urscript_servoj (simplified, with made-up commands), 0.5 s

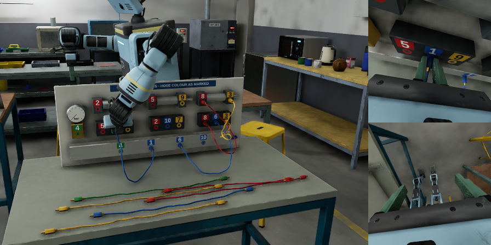R joints 97 35 -79 121 -85 100 -94, 346 -120 326, 0 0 -100, 0 -100 0, 110. L joints 4 108 -50 119 -17 44 47, 196 366 171, 0 -77 -64, -100 0 1, 14. Torso joints 516. Base. Camera 394 1833 671, -31 -90 -30, -95 32 1
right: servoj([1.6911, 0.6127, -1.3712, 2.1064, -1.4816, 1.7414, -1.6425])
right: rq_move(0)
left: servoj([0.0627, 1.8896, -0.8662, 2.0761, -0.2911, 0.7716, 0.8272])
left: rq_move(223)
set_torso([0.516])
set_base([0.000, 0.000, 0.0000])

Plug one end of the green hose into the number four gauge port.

left: servoj([0.0811, 1.9144, -0.8799, 2.0635, -0.2716, 0.8079, 0.8105])
left: rq_move(195)
set_base([0.000, 0.000, 0.0003])
